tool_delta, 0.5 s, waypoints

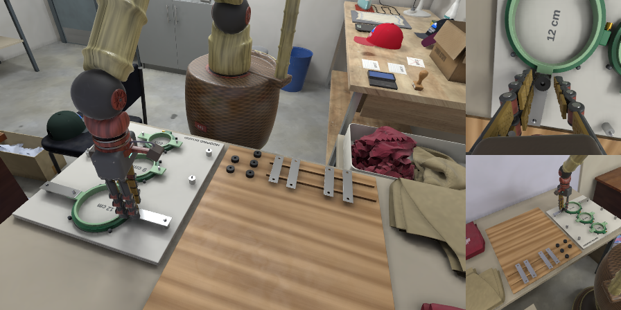R -212 496 406, 0 100 0, 6 0 100, 33. Base. Camera 559, 3 64 77, 100 -4 0

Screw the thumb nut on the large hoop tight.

R501500500500500358500 B500500500
